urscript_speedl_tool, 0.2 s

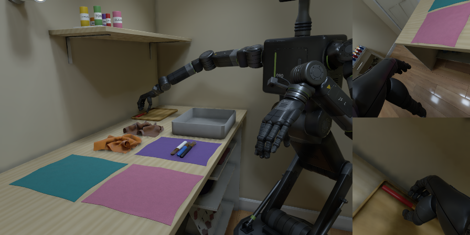R -216 344 1637, -20 98 6, -92 -21 33, 34, tips 15 22 124, 21 72 125, 4 71 125, -13 72 122, -27 74 110. L 267 258 682, 0 100 0, 85 0 53, 96, tips 15 12 123, 21 -106 124, 4 -106 125, -13 -107 122, -28 -104 102. Base. Camera 1191, 0 24 97, 100 2 0

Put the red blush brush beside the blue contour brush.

speedl(in_tool([-0.004, 0.001, 0.024, 0.00, 0.00, 0.04]), a=5) # right
rq_move(164) # right
set_thumb([0.000, 0.000, 0.000]) # right
set_index([0.000, 0.000, 0.000]) # right
set_middle([0.000, 0.000, 0.000]) # right
set_ring([0.000, 0.000, 0.000]) # right
set_little([0.000, 0.000, 0.000]) # right
speedl(in_tool([0.000, 0.000, 0.000, 0.00, 0.00, 0.00]), a=5) # left
rq_move(0) # left
set_thumb([0.000, 0.000, 0.000]) # left
set_index([0.000, 0.000, 0.000]) # left
set_middle([0.000, 0.000, 0.000]) # left
set_ring([0.000, 0.000, 0.000]) # left
set_little([0.000, 0.000, 0.000]) # left
set_base([0.000, 0.000, 0.00])
